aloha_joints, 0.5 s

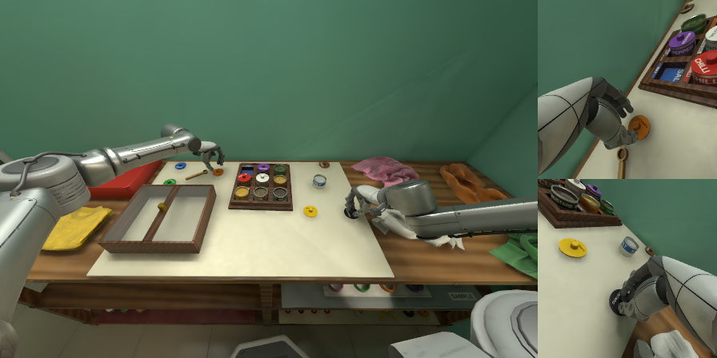R joints 66 97 -110 131 5 -33 97, 501 -390 36, 6 1 -100, 99 11 6, 10, tips 16 38 134, 25 65 135, 7 63 135, -11 44 71. L joints 76 40 -79 69 88 -38 0, 828 125 62, 4 -4 -100, -73 68 -6, 34, tips 15 -26 134, 25 -76 135, 6 -75 135, -11 -43 71. Torso joints 662. Base. Camera 137 -14 568, 74 -12 -67, -16 -99 0
[1.335, 0.700, -1.376, 1.202, 1.542, -0.670, 0.008, 0.32, 0.015, -0.026, 0.134, 0.025, -0.076, 0.135, 0.006, -0.075, 0.135, -0.011, -0.043, 0.071, 1.153, 1.698, -1.919, 2.288, 0.090, -0.578, 1.685, 0.09, 0.016, 0.038, 0.134, 0.025, 0.065, 0.135, 0.007, 0.063, 0.135, -0.011, 0.044, 0.071, 0.662, 0.000, 0.000, 0.000]

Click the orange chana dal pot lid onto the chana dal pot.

[1.336, 0.701, -1.374, 1.202, 1.544, -0.672, 0.006, 0.32, 0.014, -0.026, 0.134, 0.025, -0.076, 0.135, 0.006, -0.075, 0.135, -0.011, -0.043, 0.071, 1.284, 1.654, -1.961, 2.280, 0.225, -0.608, 1.626, 0.00, 0.018, 0.055, 0.128, 0.024, 0.056, 0.132, 0.006, 0.055, 0.132, -0.011, 0.044, 0.066, 0.660, 0.000, 0.000, 0.000]
